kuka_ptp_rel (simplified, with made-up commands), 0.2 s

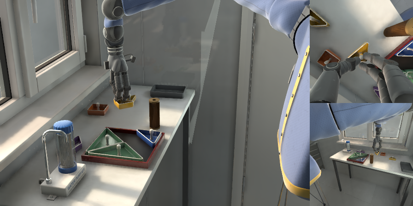R joints 113 53 -123 95 -76 14 0, 769 -471 114, -4 1 -100, -63 78 4, 0, tips 0 -13 176, 15 13 178, -15 3 175. Torso joints 609. Base. Camera 282 1115 746, 20 -91 -37, -98 -20 -2

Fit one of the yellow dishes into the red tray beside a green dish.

PTP_REL {A1 -0.22, A2 -1.90, A3 0.68, A4 3.49, A5 0.83, A6 -0.35, A7 3.26}
SET_torso({t1 1.5})
